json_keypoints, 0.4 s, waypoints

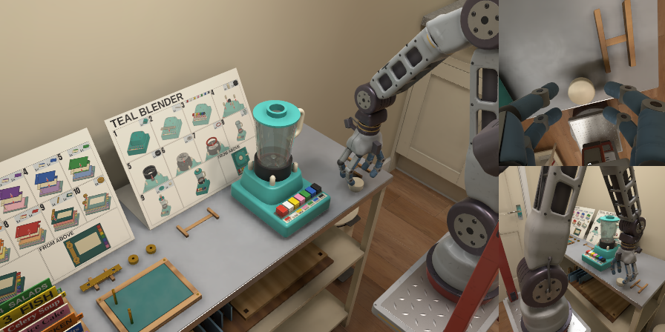R 675 -64 57, 0 0 -100, -26 -97 0, 56, tips 19 -36 147, 18 36 146, -18 36 146, -18 -36 146. Base. Camera 139 881 924, 56 -54 -63, -68 -73 2
{"arm": {"points": [675.0, -63.7, 177.4, 684.5, -27.3, 57.3, 665.0, -100.7, 57.5], "thumb": [18.8, -36.1, 146.7], "index": [18.4, 35.8, 146.4], "middle": [-18.4, 35.8, 146.5], "ring": [-18.4, -35.5, 146.4]}, "base": [0.0, 0.0, 0.000]}

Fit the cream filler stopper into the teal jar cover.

{"arm": {"points": [675.8, -63.5, 151.8, 685.7, -27.3, 31.6, 665.7, -100.4, 31.9], "thumb": [18.8, -35.4, 146.8], "index": [18.4, 36.1, 146.4], "middle": [-18.4, 36.2, 146.5], "ring": [-18.4, -36.2, 146.1]}, "base": [0.1, 0.0, 0.000]}
